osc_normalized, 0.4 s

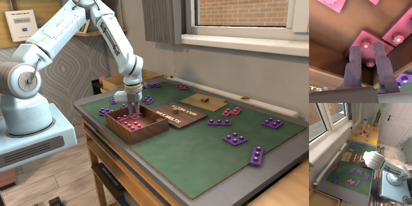R 434 -106 41, 0 -1 -100, -71 70 -1, 17. Base. Camera 17 -918 431, 49 79 -37, 83 -55 -8

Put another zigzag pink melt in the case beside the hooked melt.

[0.132, 0.292, 0.282, 0.014, 0.008, 0.143, 0.53, 0.000, 0.000, 0.000]
